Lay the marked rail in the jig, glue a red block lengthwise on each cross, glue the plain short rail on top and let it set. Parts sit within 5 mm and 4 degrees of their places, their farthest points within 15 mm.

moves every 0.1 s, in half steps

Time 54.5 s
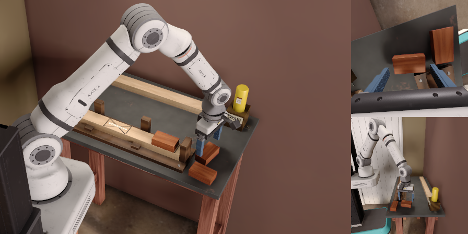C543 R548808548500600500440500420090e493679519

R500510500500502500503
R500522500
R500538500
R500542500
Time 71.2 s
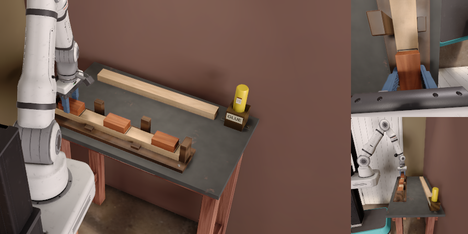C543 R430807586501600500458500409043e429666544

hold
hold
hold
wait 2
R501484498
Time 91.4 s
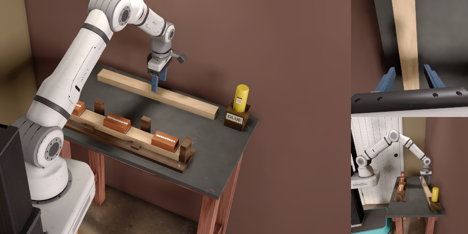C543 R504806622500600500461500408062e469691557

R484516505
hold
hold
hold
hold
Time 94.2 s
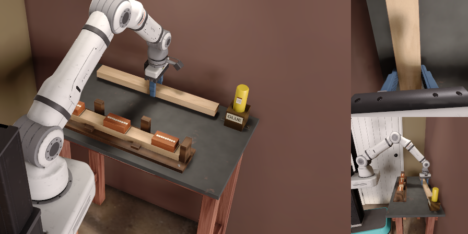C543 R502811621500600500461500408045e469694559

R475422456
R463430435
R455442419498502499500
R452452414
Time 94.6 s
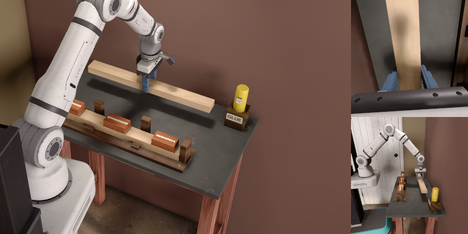C543 R495799608501600500460501408045e463679549

R449460412
R450464410498500499500
R448468409
R448472409
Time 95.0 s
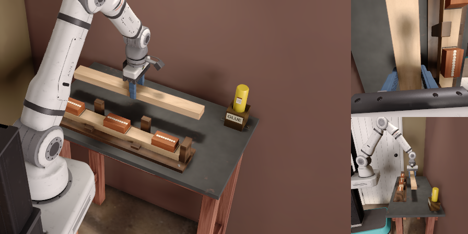C543 R485792590502600500460501408045e456666537

R447478408498502499500
R448482409
R452488414
R458494426
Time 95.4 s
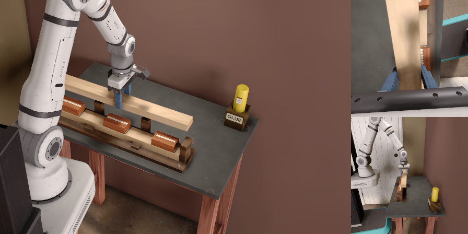C543 R475789572503600499459501409045e449657524

R471504446
R481508466498500499500
R491506486
R496502495
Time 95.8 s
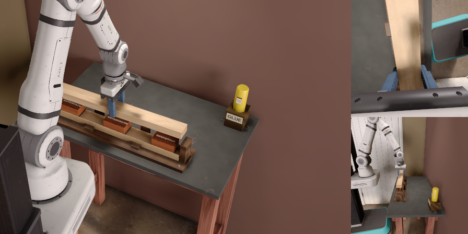C543 R472791566503600499459500409045e446655521

hold
hold
hold
R500504500
R501512498
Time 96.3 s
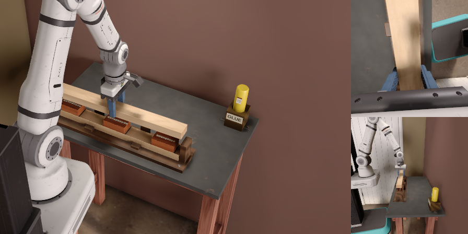C543 R472791566503600499459500409045e447655521

R501516498
R500516500
R496512502500500503500
R495508504
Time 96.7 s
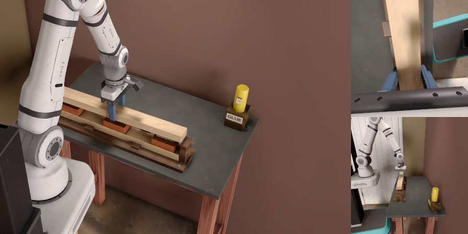C543 R472795566503600499459500409045e448657524

R498506503502500504500
R499508502
R502510501
R504512501502500501500
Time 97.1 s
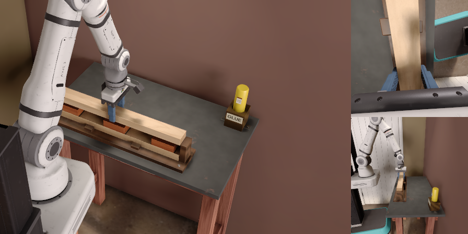C543 R471797567501600500459500409045e449658526

R504514501
R503514500
R501510498
R501506498
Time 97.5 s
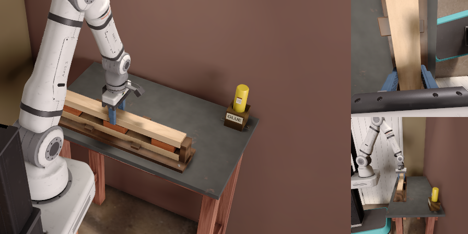C543 R472800567500600500459500409045e451660528

R501502498
hold
hold
R501502498500500500514
hold
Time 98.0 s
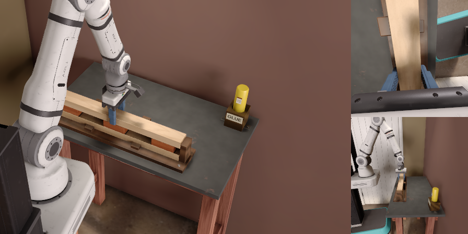C543 R472800567500600500459500409046e451660528

hold
hold
R500498500
hold
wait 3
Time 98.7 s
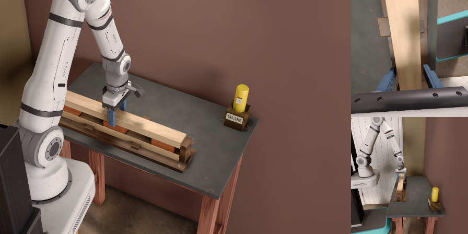C543 R472800567500600500459500409059e451660528

R500488500
R500472500
R500452500
R500436500
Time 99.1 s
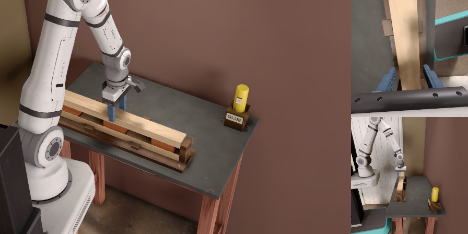C543 R472794567500600500459500409059e449657524

R500420500
R500412500
R500414500
R500426500
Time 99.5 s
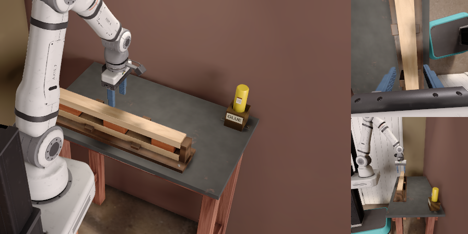C543 R472777567500600501459501409059e443651512

R500444500
R498462499
R500480500
hold
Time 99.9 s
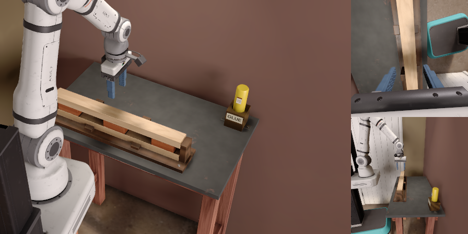C543 R472770567500600500459500409059e439649506

hold
hold
hold
hold
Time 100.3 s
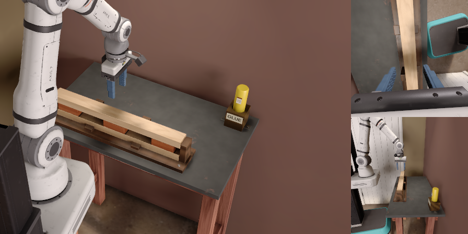C543 R472770567500600500459500409059e439649506

hold
hold
hold
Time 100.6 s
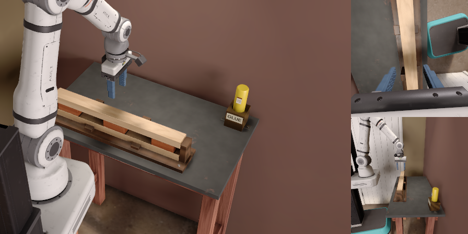C543 R472770567500600500459500409059e439649506

hold
hold
hold
hold
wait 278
done
